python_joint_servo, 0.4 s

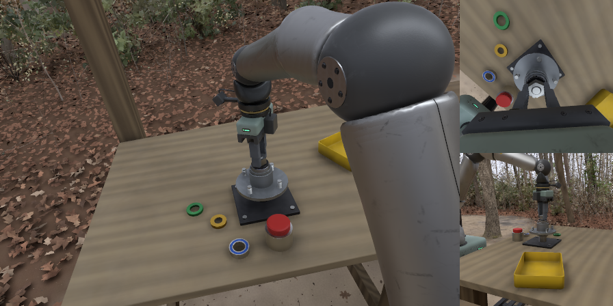R joints -14 23 -6 86 2 70 130, 569 97 138, 0 0 -100, 85 -52 0, 29. Torso joints 403. Base. Camera -8 187 539, 84 -3 -54, -12 -98 -13
arm.servo_j([-0.253, 0.409, -0.098, 1.507, 0.041, 1.225, 2.269])
arm.gripper.move(0.029)
torso.move(0.403)
base.move(0.000, 0.000, 0.000)

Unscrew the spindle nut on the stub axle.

arm.servo_j([-0.189, 0.405, -0.012, 1.512, 0.006, 1.223, 1.802])
arm.gripper.move(0.020)
